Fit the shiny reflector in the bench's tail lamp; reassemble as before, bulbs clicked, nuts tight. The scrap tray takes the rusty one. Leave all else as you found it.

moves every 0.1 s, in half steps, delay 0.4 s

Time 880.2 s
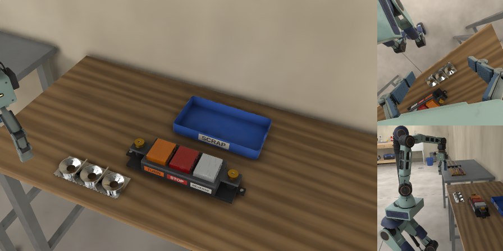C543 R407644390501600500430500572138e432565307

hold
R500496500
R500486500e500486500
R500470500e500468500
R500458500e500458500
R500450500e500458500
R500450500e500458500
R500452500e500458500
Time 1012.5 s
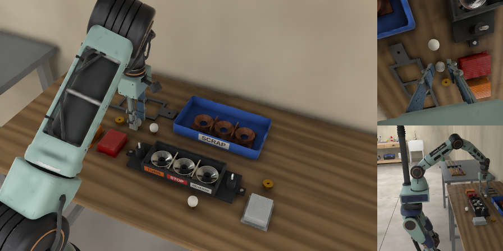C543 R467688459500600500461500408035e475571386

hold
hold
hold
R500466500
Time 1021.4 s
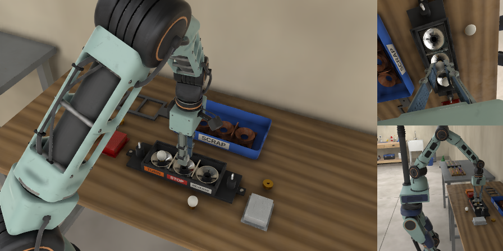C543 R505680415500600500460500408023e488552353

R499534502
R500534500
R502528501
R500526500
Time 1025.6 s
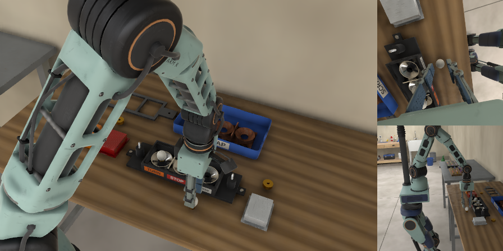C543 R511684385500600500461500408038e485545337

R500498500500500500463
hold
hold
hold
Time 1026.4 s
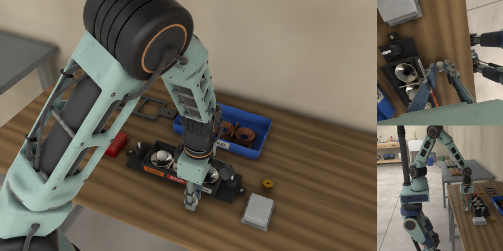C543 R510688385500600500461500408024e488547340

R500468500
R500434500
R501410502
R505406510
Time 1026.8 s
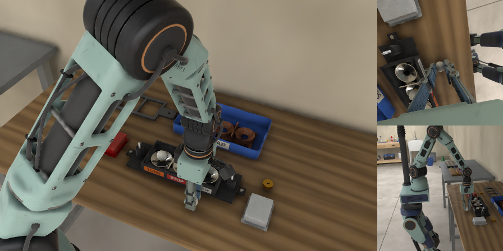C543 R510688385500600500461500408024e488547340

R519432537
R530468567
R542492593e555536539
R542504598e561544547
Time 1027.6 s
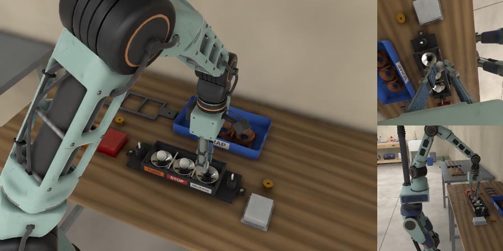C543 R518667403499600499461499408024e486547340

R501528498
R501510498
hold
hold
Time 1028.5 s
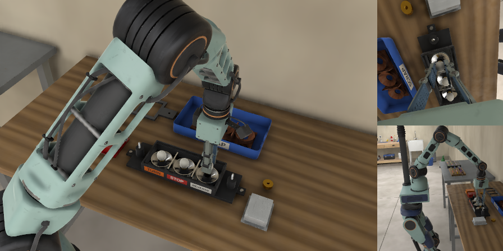C543 R521680409500600500461500408024e494554348

R500530500
R500528500
R499524502
R499510502
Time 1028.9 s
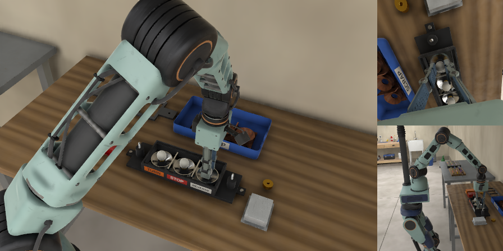C543 R521686408500600500461500408024e496557350

R498496501
R498494501
hold
hold
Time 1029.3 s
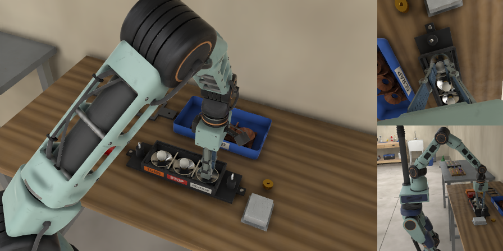C543 R521686408500600500461500408023e496556350

R499494502500500500513
hold
hold
R500498500
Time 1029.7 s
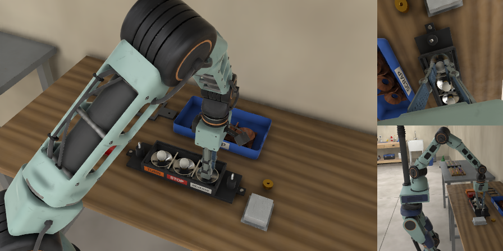C543 R521686408500600500461500408023e495556349

hold
hold
R501480498
R502448499
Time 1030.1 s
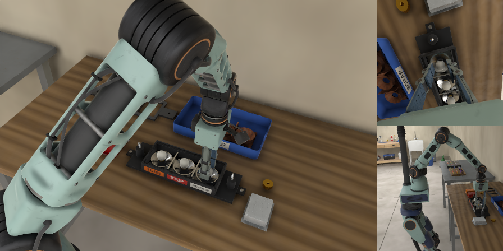C543 R521685409500600500461500408037e495556349

R513424491
R530422475
R558442450499500502540
R585474429499500502540
R604496416500502500540
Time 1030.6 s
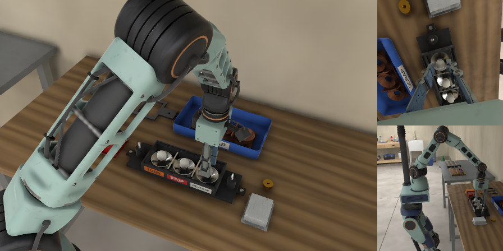C543 R521678408501600500461500408037e492551345

R606506414500500500540
R591524424500500500530
R566556444
R536574471
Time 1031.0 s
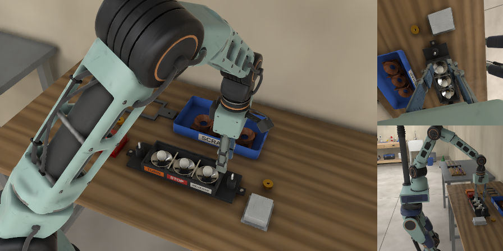C543 R535667396500600500460500408050e493550336

R513574491
R500554500
R498524501
hold
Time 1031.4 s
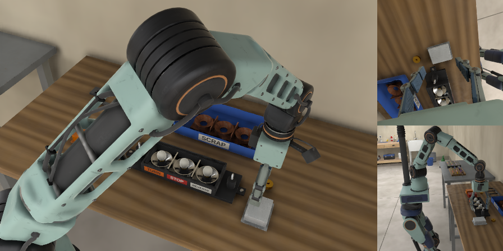C543 R552675382499600500460500408087e503557331

hold
hold
R498514499
R498530499
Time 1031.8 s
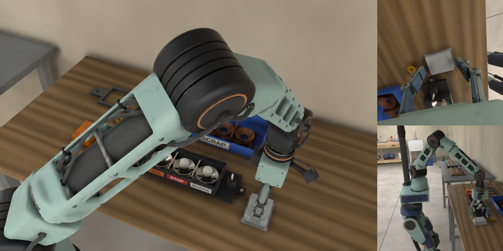C543 R553685382499600500460500408087e506560333

R498536501
R499530502
R501516498
R501506498
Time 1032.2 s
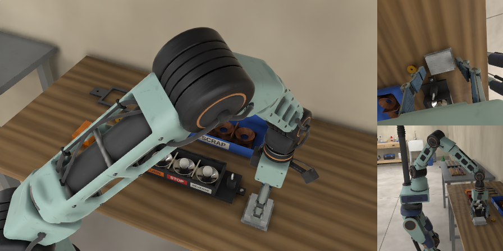C543 R553686381500600500460500408087e507561333

hold
R500500500500500500475
hold
hold
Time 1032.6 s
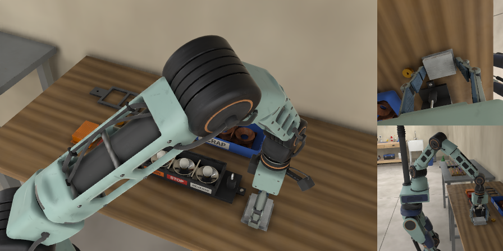C543 R553692382500600500460500408087e508563334

hold
hold
hold
hold
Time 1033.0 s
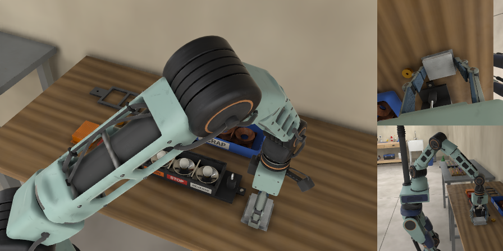C543 R553692382500600500460500408074e508563334

hold
R500470500
R500436500
R498406501
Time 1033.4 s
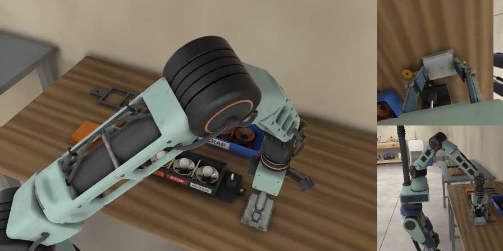C543 R553692382500600500460500408073e508563334

R492396506
R472418523
R450450544e469474508
R425480566
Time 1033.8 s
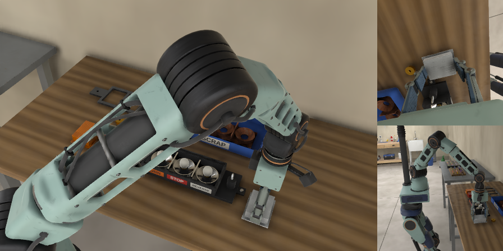C543 R553683381500600500460500408073e503557332

R411494576500498500500
R404502580
R409506578
R426526562499500502500
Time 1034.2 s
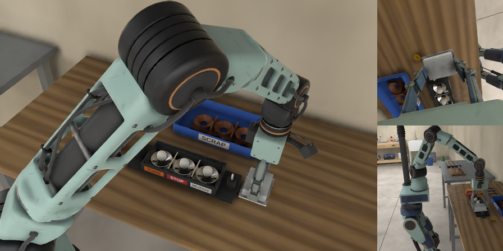C543 R545667388500600500460500408073e495550333

R451548540
R477556520
R494546507
R498528499
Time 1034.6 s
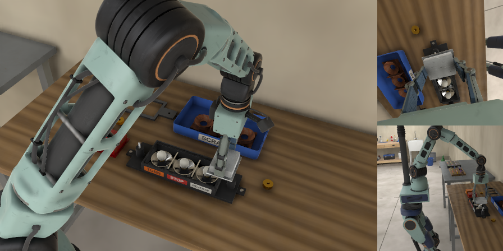C543 R525668405501600500461500408073e490549343

hold
hold
hold
R500506500495500503500
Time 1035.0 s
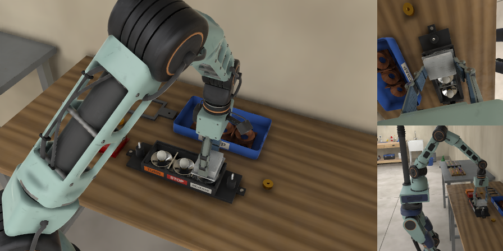C543 R521679409500600500461500408073e493553347

R500514500491500504500
R499516502
R499510502498500501500
R501504502
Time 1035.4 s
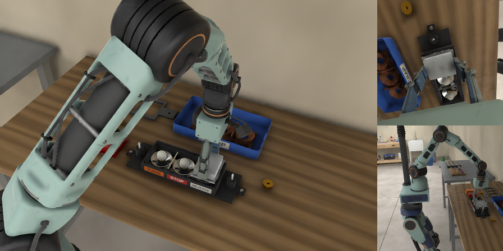C543 R521679409500600500461500408073e494554348

hold
R502502501505500497500
R501504498510500495500
R501504498
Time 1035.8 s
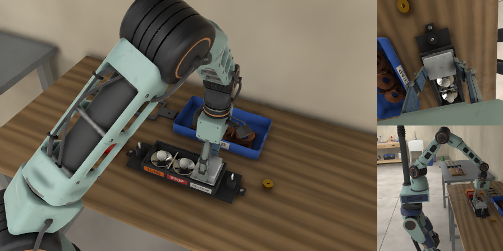C543 R521682409498600495461495408073e496556350

R502504499
hold
hold
R502504501500498500514
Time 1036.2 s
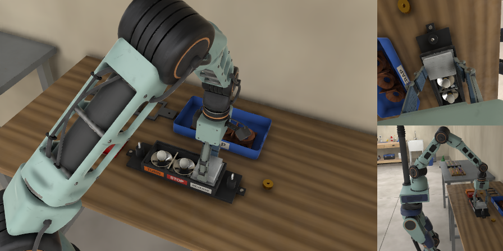C543 R521683409500600500461500408073e494555349

hold
R500502500
hold
R498482499
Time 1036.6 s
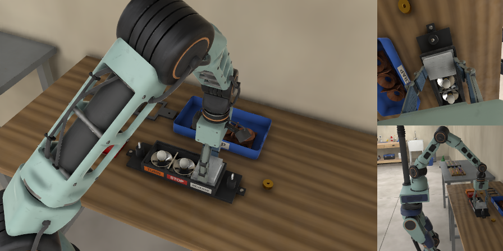C543 R521683409500600500461500408073e495555348

R498456499
R486438504
R466434517
R437450530
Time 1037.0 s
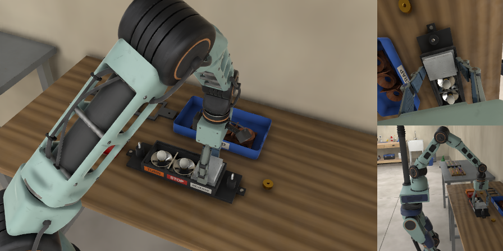C543 R521683409500600500461500408087e494554348

R409476542
R390494549
R387502551
R387500551499502502500
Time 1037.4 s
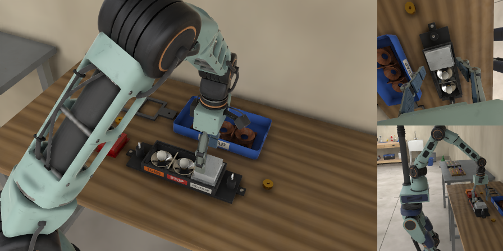C543 R516670411500600501461501408087e487548346

R390500549e473504536
R387500551e474508538
R385500552e471510544
R387502551e470512547
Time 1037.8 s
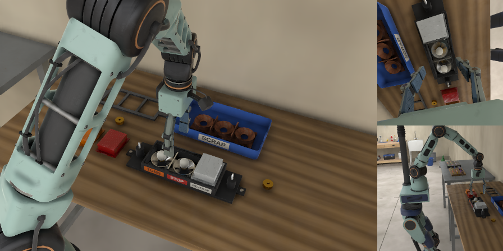C543 R493669422501600500461500408087e478546353

R395508546
R412526539
R438556528
R469570514
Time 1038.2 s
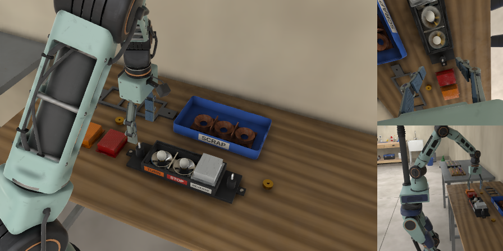C543 R468669433500600500460500408087e472548363

R488566505
R498546499
R502520499500500500500
hold
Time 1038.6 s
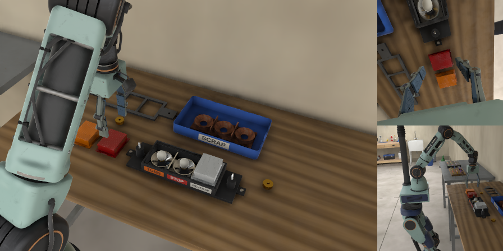C543 R452677440500600500461500408087e468554374

hold
R500498500
hold
R500508500
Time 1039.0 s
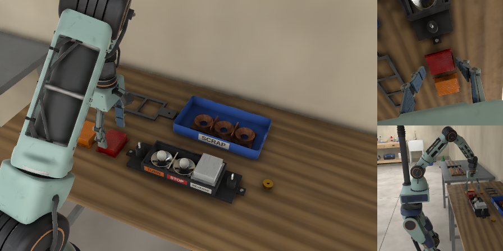C543 R451685440500600500461500408087e469557377

R500524500
R500532500
R500532500
R500524500
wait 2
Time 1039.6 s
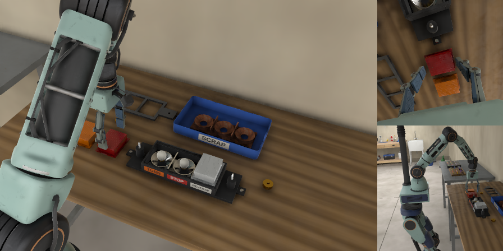C543 R451688440500600500460500408087e469559379

hold
R500500500500500500475
hold
hold
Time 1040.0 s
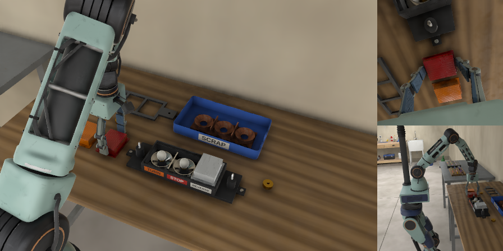C543 R451692440500600500461500408087e469561380

hold
hold
hold
hold
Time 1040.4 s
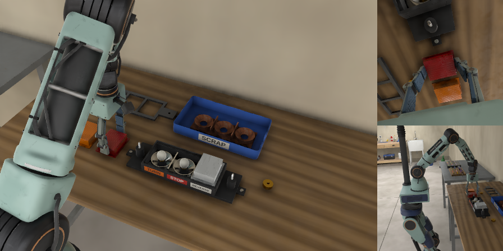C543 R451692440500600500461500408074e469561380

hold
hold
hold
R500468500
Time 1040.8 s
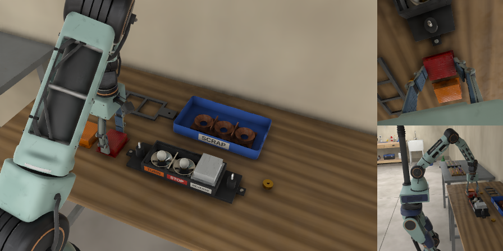C543 R451692440500600500461500408073e469561380

R500432500
R504402499
R514394496
R539418482
R570454468
R598484458
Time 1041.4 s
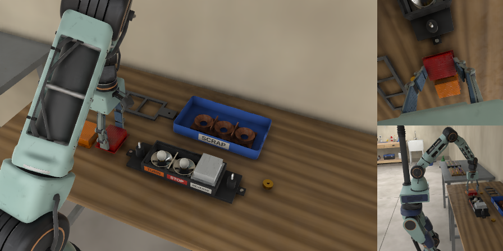C543 R451682440500600500461500408073e468554374

R615496448500500500500
R618500445
R616500444
R618500445
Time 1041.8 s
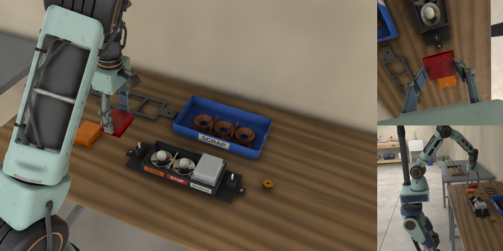C543 R462667436500600500461500408073e471548362

R615506448
R591526460
R563546470e541522495
R531554486
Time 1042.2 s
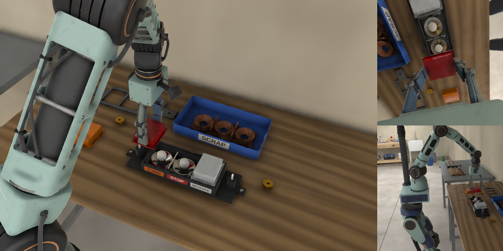C543 R484667425500600501461500408073e477546354

R509550496
R500530500
hold
R498500499
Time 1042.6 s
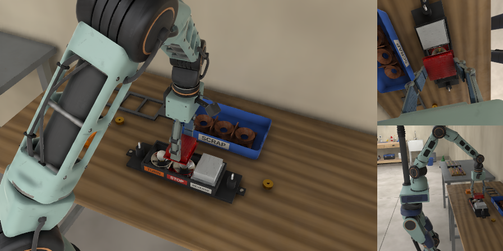C543 R505674415499600500461500408073e487550350

hold
hold
R500506500495498503500
R500512500491498504500
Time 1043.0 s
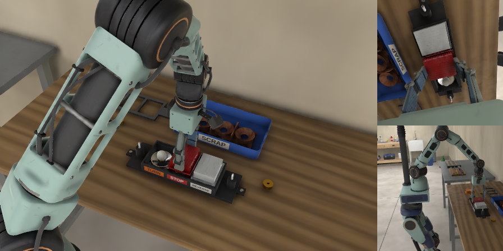C543 R505679415500600500461500408073e488551352

R502514501
R502510501498500501500
R502504501
R501502502
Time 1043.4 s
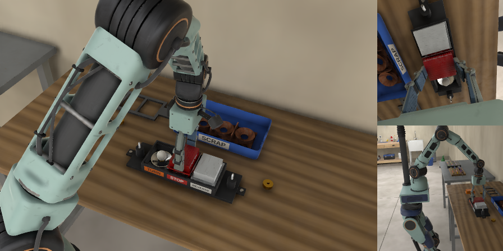C543 R505680415499600498461497408073e489553354

R499506502505500497500
R499508498510500495500
hold
R500504500502500501500
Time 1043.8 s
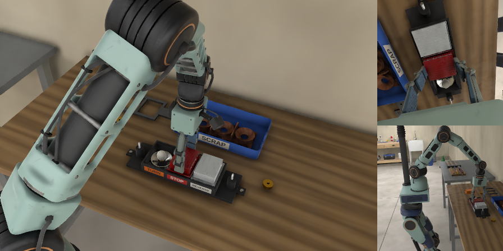C543 R505682415498600495462495408073e490555355

hold
hold
R500504500502500501514
hold
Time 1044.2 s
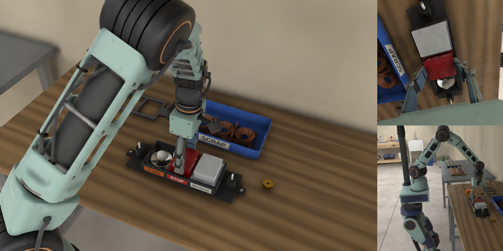C543 R505683415500600500461500408073e489553353

R500502500
hold
R500494500
R498468499
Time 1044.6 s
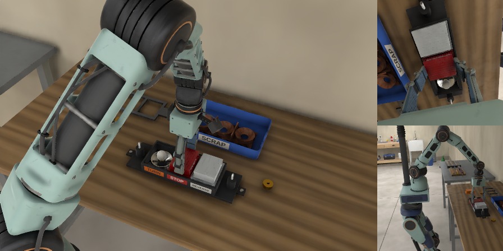C543 R505683415500600500461500408079e490553353

R493440502
R473432513
R447442526
R414466539
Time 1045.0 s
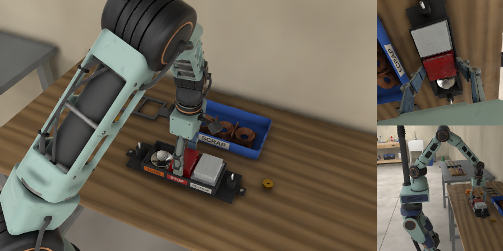C543 R505682415500600500461500408087e488552352

R392488548498500499500
R381500553
R382502553
R381500553
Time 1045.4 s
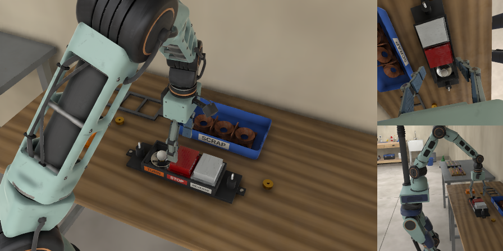C543 R497669419500600501461501408087e480547351

R381500553
R383500551
R383502551
R387504551
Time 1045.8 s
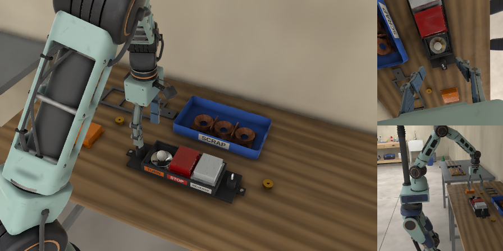C543 R472669430501600500461500408087e472548361

R392510548e469532556
R416538538e477538556
R445566524e482542553
R476572512501500502500e491536539
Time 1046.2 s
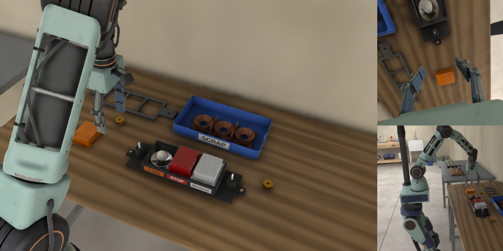C543 R449669440501600500461500408087e466550369

R495558503
R502532499
R501510498
R500500500
